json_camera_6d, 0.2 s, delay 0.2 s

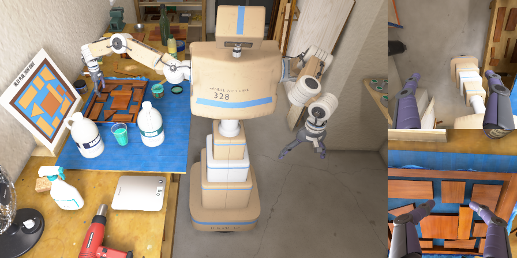R -547 -229 1593, 3 69 72, 5 -72 69, 69, tips 0 -43 146, 0 42 146. L 389 96 965, 3 69 72, -100 1 3, 126, tips 0 75 146, 0 -74 147. Base. Camera 1056, -3 -69 -72
{"right": {"position": [-0.547, -0.229, 1.593], "rotation": [-0.998, -0.020, 0.055, 0.052, -0.722, 0.690], "gripper": 0.069, "thumb": [0.000, -0.043, 0.146], "index": [0.000, 0.042, 0.146]}, "left": {"position": [0.389, 0.096, 0.965], "rotation": [-0.013, 0.724, -0.690, -1.000, 0.010, 0.029], "gripper": 0.126, "thumb": [0.000, 0.075, 0.146], "index": [0.000, -0.074, 0.147]}, "base": [0.000, 0.000, 0.000]}

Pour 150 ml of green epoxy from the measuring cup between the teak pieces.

{"right": {"position": [-0.543, -0.229, 1.587], "rotation": [-0.990, -0.114, 0.088, 0.144, -0.717, 0.683], "gripper": 0.076, "thumb": [0.000, -0.047, 0.146], "index": [0.000, 0.046, 0.146]}, "left": {"position": [0.388, 0.096, 0.965], "rotation": [-0.013, 0.723, -0.690, -1.000, 0.010, 0.029], "gripper": 0.126, "thumb": [0.000, 0.075, 0.146], "index": [0.000, -0.074, 0.147]}, "base": [0.000, 0.000, 0.000]}
